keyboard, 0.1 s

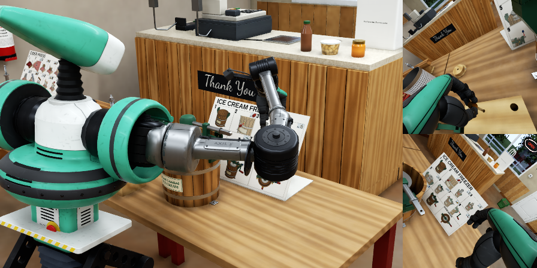R 172 512 1400, 1 100 5, 34 -5 94, 71, tips 14 4 124, 24 89 126, 6 90 126, -10 41 67, -21 39 59. L -335 722 1718, 7 100 -2, -41 1 -91, 6, tips 15 -35 124, 24 -55 126, 6 -58 125, -10 -42 56, -22 -42 51. Base. Camera 846, -2 36 93, 100 4 0

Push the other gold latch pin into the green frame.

R> x1 L> d4 r19 s6 e3 j2 x6 ring 0 -2 -1
